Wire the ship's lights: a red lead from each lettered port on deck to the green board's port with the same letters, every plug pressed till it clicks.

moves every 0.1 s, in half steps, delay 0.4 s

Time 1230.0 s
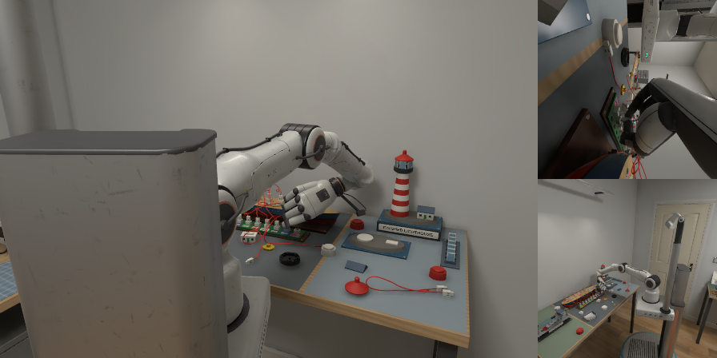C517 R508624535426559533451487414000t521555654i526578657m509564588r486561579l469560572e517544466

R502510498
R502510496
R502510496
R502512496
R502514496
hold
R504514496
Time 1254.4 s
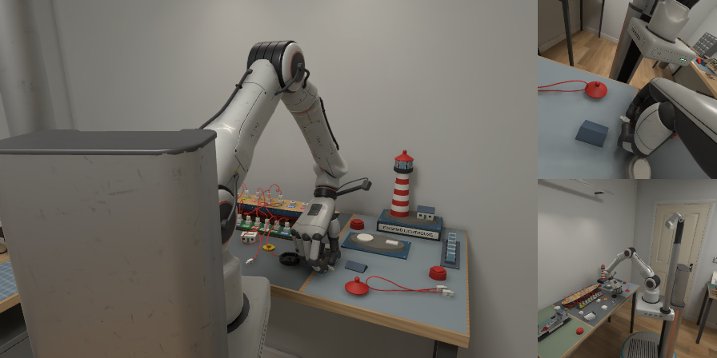C517 R536633477517598486436501423005t524548654i525585657m509562605r486557594l470555584e503500451

Ri499501501
Rt500499501
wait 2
Rt500504501i500496501
hold
Rt500504500i500495500
Rt500499500i500499500
Rt500501499i500498499m500500499r500500499l500501499
Rt501503498i501496498m500499495r500500496l501501497
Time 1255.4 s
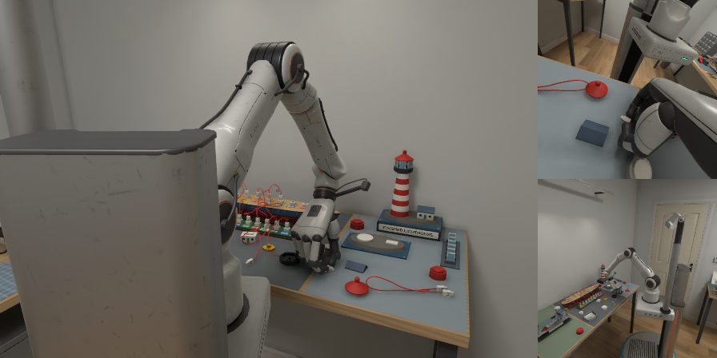C517 R536633477518597486437501423003t524549654i525584656m509562605r486557594l470555584e503500451

Rt501505498i501495498r500500496l501501496
Rm500500495r500500496l501501496
Rm500500495r500500496l501501496
Rr500500496l501501497
Ri501495498m500500496r500501496l500501497
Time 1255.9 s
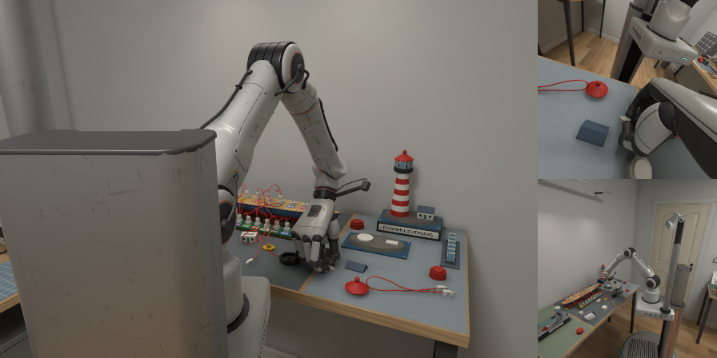C517 R536633477518597486437501423000t524551654i526581656m509562603r486557592l470556583e503500451

Rm500500496r499501496l500500497
Rm500500496r499501496l500501497
R500496498m500501496l500501497
R500488498r500502498
R500474496i500496499m500502498r500502498l500501498
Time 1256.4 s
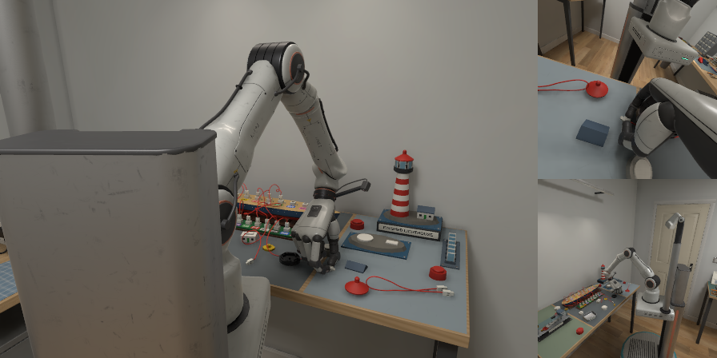C517 R536634477518597486437501423000t525552654i526580656m509561596r486557585l470557577e503500451

R498460496t500502499i500498499r500502499l500501499
R498462498t500502500m500501501r499501501l501500501
R500482498m500500503r500500502l501499503
Rt501503499l501499502
Ri500498499
